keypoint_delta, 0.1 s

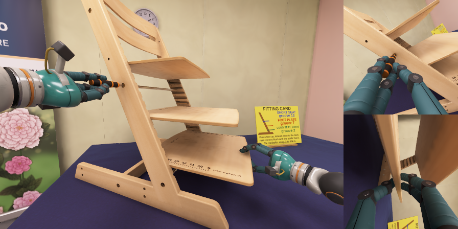R 278 211 509, -51 -2 86, 2 -100 -1, 3, tips 0 -15 145, 12 5 146, -12 5 145. L -170 -18 370, 37 -4 93, 78 56 -29, 0, tips 0 -10 147, 12 -35 158, -12 -12 156. Base. Head -4 8. Camera 362, 0 13 99, 100 0 0

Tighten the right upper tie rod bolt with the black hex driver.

R504500499501497501500506501t500530482i500477487m500478487 L502498503500501500498504501t500471477i500564479m500479501 B500500500
